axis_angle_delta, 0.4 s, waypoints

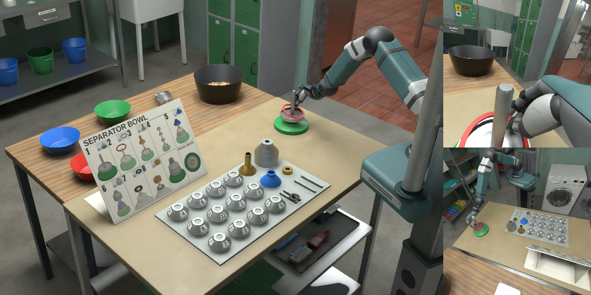R 768 41 85, 34 40 -85, 85 -52 10, 1, tips 16 39 124, 24 55 126, 6 54 125. Base. Camera -883 1121 1158, 76 -34 -55, -41 -91 0

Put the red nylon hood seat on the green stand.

position: 0.0 0.0 0.0; rotation: 0.56 0.18 0.81 0.2; gripper: 1.2; thumb: 0.0 -0.6 0.0; index: 0.0 0.7 0.0; middle: 0.1 0.7 0.0
base: 0.0 0.0 0.0
